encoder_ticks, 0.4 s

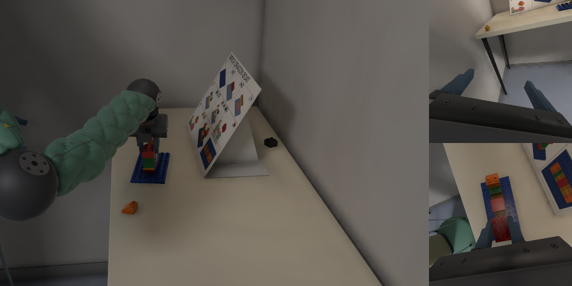R joints 27 56 -49 121 -118 65 -14, 618 -215 868, 20 42 -88, 90 -43 0, 31. L joints -54 0 0 132 1 -10 151, 327 241 771, 93 0 -37, -17 -88 -44, 110. Torso joints 785. Base. Camera 189 -1499 1471, 41 82 -40, 90 -43 3
2357,2682,1495,3420,710,2790,1889,31,1431,2048,2049,3552,2058,1938,3770,110,785,0,0,2048

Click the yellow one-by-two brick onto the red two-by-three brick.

2357,2682,1495,3422,710,2792,1891,50,1429,2049,2049,3553,2058,1939,3770,110,785,0,0,2048
